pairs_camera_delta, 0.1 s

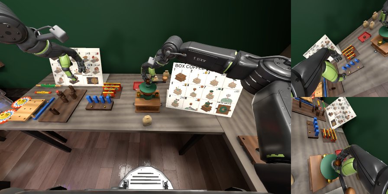R 15 -97 553, 0 69 73, -73 -49 47, 16, tips 16 31 124, 23 62 125, 6 62 125, -9 40 63, -21 39 57. L -290 -100 416, 0 68 73, -2 73 -68, 48, tips 15 -15 124, 24 -78 125, 7 -78 125, -10 -40 66, -21 -39 60. Base. Head 0 47. Camera 556, 0 -69 -73

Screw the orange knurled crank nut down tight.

R: position x=-1 y=-1 z=+0 rotation rx=+0.0 ry=+0.2 rz=+0.3 grip=-15 thumb thumb_x=+0 thumb_y=+20 thumb_z=-7 index index_x=-1 index_y=-10 index_z=-3 middle middle_x=+0 middle_y=-6 middle_z=-3 ring ring_x=+0 ring_y=+0 ring_z=-3 little little_x=+1 little_y=+0 little_z=-2 | L: position x=+0 y=+0 z=+0 grip=-1 thumb thumb_x=+0 thumb_y=+0 thumb_z=+0 index index_x=+0 index_y=+0 index_z=+0 middle middle_x=+0 middle_y=+0 middle_z=+0 ring ring_x=+0 ring_y=+0 ring_z=-1 little little_x=+1 little_y=+0 little_z=+0 | base forward=+0 left=+0 turn_left=+0.0
